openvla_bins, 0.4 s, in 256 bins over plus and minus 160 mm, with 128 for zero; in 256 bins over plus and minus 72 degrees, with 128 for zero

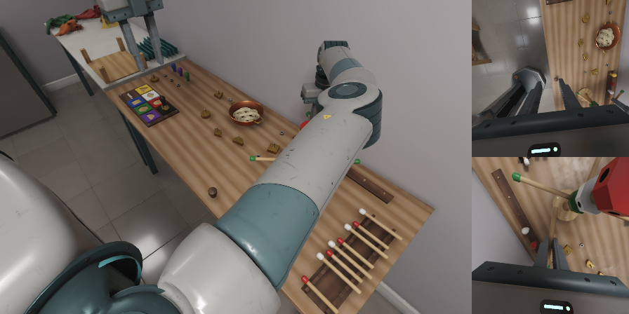R 278 -106 875, 4 69 73, -99 9 -4, 11. L -227 -251 659, 5 68 73, 76 -50 41, 44. Base. Camera 803, -5 -67 -74

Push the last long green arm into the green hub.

106 146 141 128 135 135 0 128 128 128 128 128 128 88 128 128 128
